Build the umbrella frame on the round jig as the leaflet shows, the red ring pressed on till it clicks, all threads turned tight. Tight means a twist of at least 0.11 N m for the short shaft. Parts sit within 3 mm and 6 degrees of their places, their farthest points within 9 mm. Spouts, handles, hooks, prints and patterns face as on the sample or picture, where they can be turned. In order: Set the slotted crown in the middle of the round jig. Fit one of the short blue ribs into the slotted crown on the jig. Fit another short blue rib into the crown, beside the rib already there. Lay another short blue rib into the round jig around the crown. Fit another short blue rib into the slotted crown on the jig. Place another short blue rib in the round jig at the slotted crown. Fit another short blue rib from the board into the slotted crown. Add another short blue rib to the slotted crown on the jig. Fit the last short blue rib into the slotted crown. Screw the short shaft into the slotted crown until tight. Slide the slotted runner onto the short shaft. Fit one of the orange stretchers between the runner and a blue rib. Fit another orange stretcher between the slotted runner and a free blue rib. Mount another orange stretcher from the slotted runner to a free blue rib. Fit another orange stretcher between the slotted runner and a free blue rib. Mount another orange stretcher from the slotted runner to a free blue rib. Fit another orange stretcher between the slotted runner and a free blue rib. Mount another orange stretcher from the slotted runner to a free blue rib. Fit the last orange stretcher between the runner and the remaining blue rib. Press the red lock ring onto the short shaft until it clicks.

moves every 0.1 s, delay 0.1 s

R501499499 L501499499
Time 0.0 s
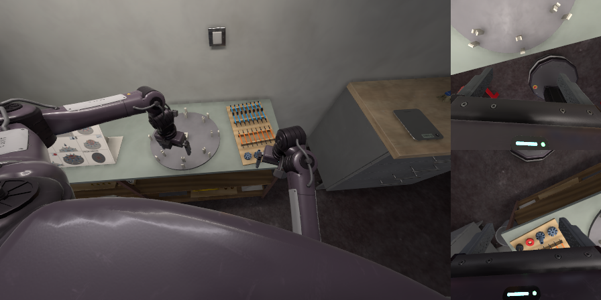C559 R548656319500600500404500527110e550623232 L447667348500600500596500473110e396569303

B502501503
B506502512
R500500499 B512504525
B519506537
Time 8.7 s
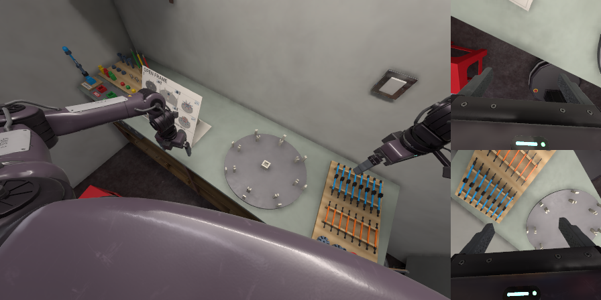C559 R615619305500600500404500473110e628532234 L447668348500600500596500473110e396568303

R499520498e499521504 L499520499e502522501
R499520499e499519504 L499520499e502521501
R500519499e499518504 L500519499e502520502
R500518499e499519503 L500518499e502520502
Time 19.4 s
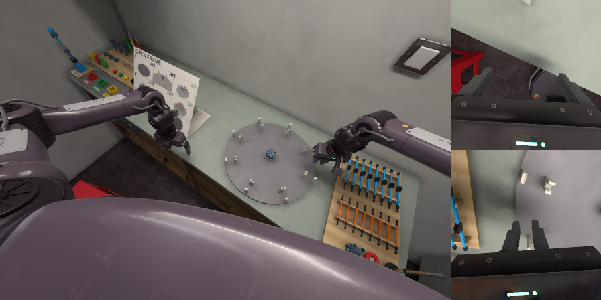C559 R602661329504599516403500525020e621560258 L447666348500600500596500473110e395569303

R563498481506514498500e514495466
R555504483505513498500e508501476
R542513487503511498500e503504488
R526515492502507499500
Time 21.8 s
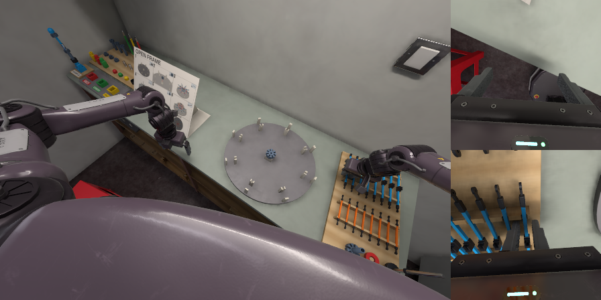C559 R633673320513597523413500549020e627562243 L447667348500600500596500473110e395569303

hold
hold
hold
hold
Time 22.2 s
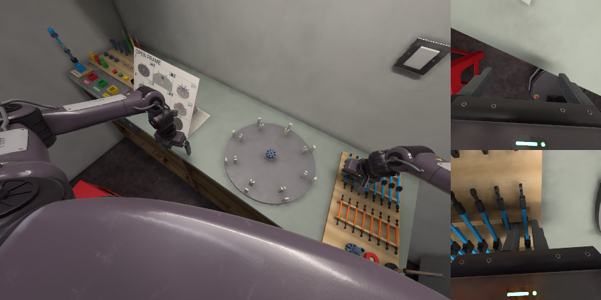C559 R633674320513597523413500549012e627563244 L447666348500600500596500473110e395569303

hold
hold
R500498499
R499493499
R498486500
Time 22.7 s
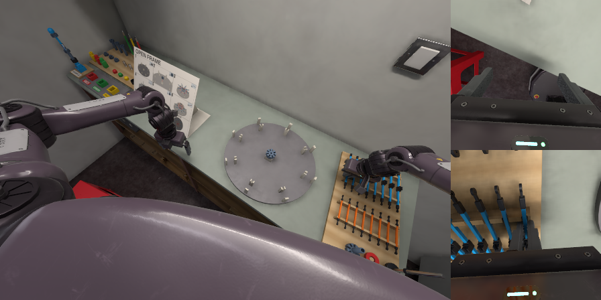C559 R633674320513597523413500549005e627563243 L447667348500600500596500473110e395569303

R493480503
R485479507
R471484516500502500500e495497517
R458491524500503500500e490501529
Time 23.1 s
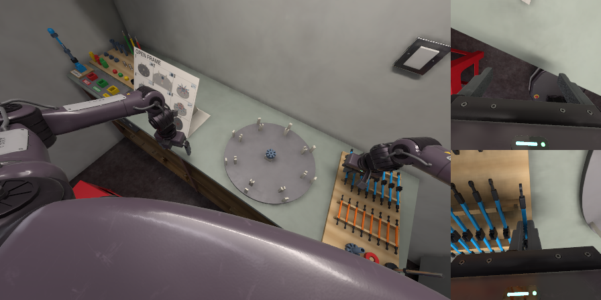C559 R629666323513597523413500549005e627560243 L447666348500600500596500473110e395569303

R448494530500503500500e484505538
R443494532500503500500e479507542
R442492533500503500500e474507544
R442492533500502500500e470508543
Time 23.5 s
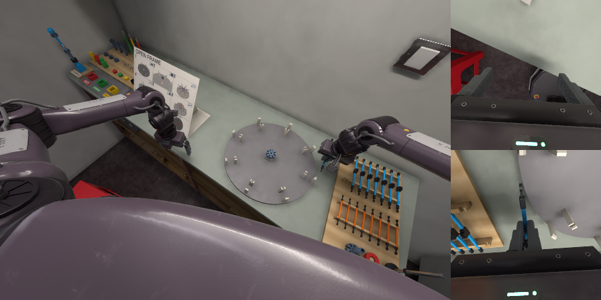C559 R606663336514597522415500553005e621561257 L447667348500600500596500473110e395569303

R442493533500503500500e464507544
R442494532500503500500e459507543
R445494531501503500500e456507539
R450497528501503500500e455506534
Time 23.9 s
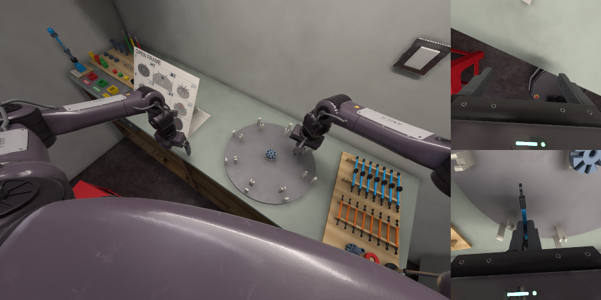C559 R581661352515597521418500557005e607564275 L447667348500600500596500473110e395569302

R462506521
R476514514500501500500
R488512506
R497506501
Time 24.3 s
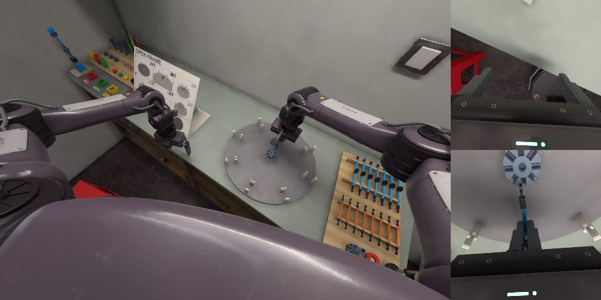C559 R566664360516597521420500559005e591567286 L447666348500600500596500473110e396569302

R501501499
hold
hold
hold
hold
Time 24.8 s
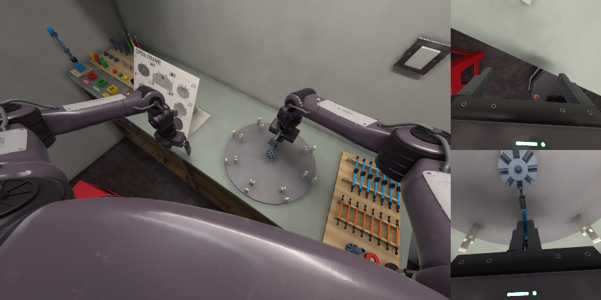C559 R566665361516597521420500559005e589568287 L447666348500600500596500473110e396569302

hold
R502499498
hold
hold
R501499498
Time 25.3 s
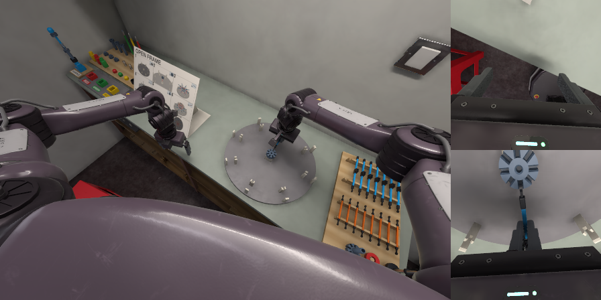C559 R566665361516597521419500559005e589568287 L447666348500600500596500473110e396569302

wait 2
R501501498
R501503498
R501507498
R501509499
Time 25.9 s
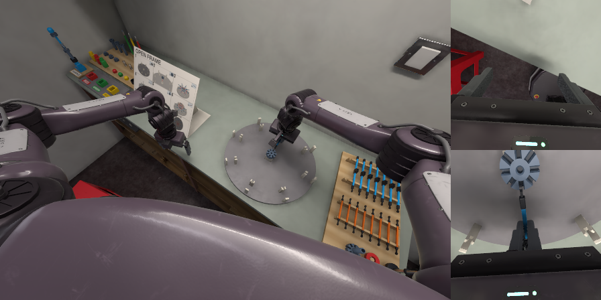C559 R566666360516597521419500559005e589569286 L447666348500600500596500473110e396569302

R500508499
R500505498500500500515
hold
hold
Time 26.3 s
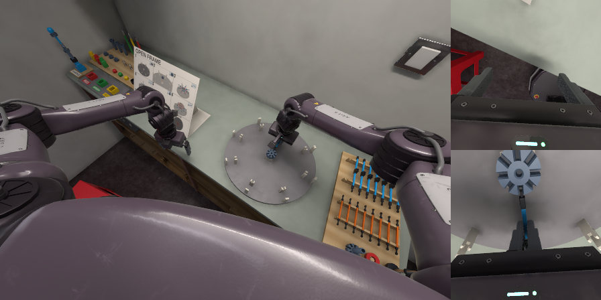C559 R566669360516597521419500559005e588571286 L447666348500600500596500473110e396569302

hold
hold
hold
R501498499
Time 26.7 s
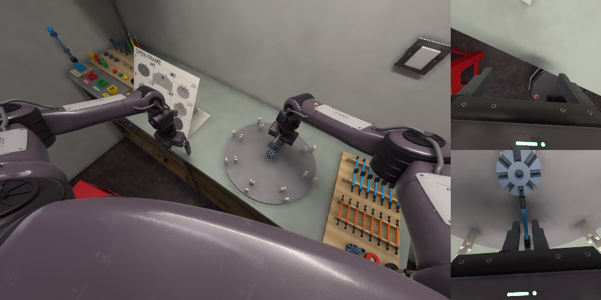C559 R566669360516597521419500559020e588571286 L447666348500600500596500473110e396569302

R501493499
R502486498
R508482494
R517482488
